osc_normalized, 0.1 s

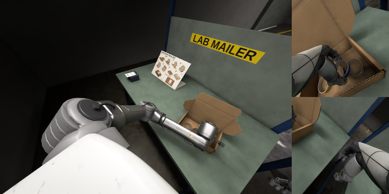R 488 -350 977, 0 0 -100, 100 -9 0, 50, tips 13 18 134, 25 84 136, 7 84 135, -11 84 131. L 595 -34 894, 0 0 -100, -100 0 0, 56, tips 13 -14 134, 25 -86 136, 7 -87 135, -11 -80 131. Base. Camera 114 53 1566, 51 48 -72, 69 -73 0

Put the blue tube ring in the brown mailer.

[0.000, 0.000, 0.000, 0.000, 0.000, 0.000, 0.03, 0.000, 0.000, 0.000, 0.000, 0.000, 0.000, 0.000, 0.000, 0.000, 0.000, 0.000, 0.000, 0.000, 0.000, 0.000, 0.000, 0.000, 0.000, -0.10, 0.000, 0.000, 0.000, 0.000, 0.000, 0.000, 0.000, 0.000, 0.000, 0.000, 0.000, 0.000, 0.000, 0.000, 0.000]
